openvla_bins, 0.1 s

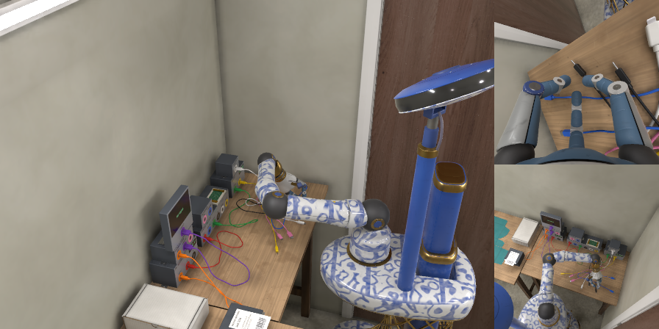R 224 141 2181, 58 61 54, -78 60 16, 22, tips 0 -19 147, 16 10 147, -17 10 146. Base. Camera 2189, -4 -84 -54

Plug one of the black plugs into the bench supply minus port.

126 126 127 130 134 119 41 128 128 128 128 128 128 128 128 128 128 128 128
